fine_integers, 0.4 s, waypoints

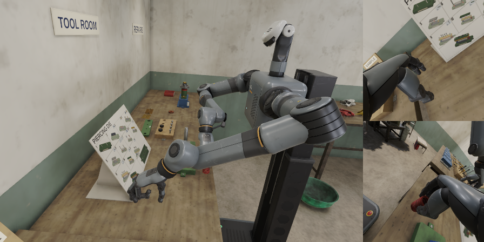R 311 136 94, 0 1 -100, -10 100 1, 25, tips 16 25 123, 25 65 125, 6 68 125, -13 42 57. L 520 420 113, 0 0 -100, -100 -4 0, 65, tips 17 -6 123, 27 -87 125, 6 -87 125, -13 -40 66. Base. Camera 385 976 633, 7 -92 -38, -99 -10 6
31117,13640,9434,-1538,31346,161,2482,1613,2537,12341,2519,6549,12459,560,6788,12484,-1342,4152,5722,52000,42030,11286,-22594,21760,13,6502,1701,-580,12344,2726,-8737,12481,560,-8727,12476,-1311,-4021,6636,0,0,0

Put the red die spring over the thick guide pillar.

31145,7927,11294,-6426,30811,13,1027,1778,4486,11842,2421,5657,12223,560,5780,12146,-1328,4158,5704,51996,41992,11239,-22603,21761,144,6498,1694,-594,12346,2743,-8715,12482,560,-8805,12412,-1328,-4019,6647,1,0,-5
